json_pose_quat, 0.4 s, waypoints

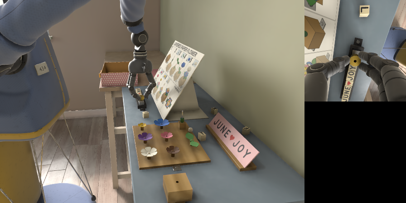R 531 97 861, 0 0 -100, -95 -32 0, 19, tips 0 -24 177, 15 17 178, -15 19 178. Camera 590 -907 1235, -1 93 -38, 100 1 0
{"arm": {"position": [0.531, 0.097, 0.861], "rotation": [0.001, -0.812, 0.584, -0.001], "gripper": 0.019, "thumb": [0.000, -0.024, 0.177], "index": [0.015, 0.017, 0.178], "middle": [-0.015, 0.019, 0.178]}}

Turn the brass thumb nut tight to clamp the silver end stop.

{"arm": {"position": [0.531, 0.098, 0.861], "rotation": [0.000, -0.535, 0.845, -0.001], "gripper": 0.005, "thumb": [0.000, -0.017, 0.175], "index": [0.015, 0.010, 0.176], "middle": [-0.015, 0.014, 0.176]}}
